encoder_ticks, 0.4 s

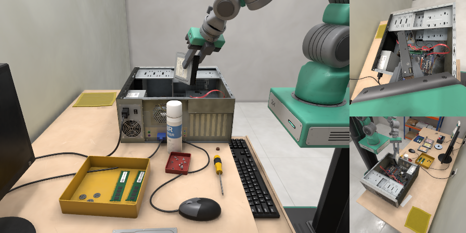R joints -16 -15 24 118 44 30 -123, 477 -96 276, 36 -52 -78, -91 -38 -17, 26. Torso joints 533. Camera 521 797 497, 1 -90 -43, -100 -1 -1
1862,1874,2324,3388,2546,2392,644,26,533

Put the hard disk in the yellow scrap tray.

1816,1878,2336,3366,2405,2287,675,0,533
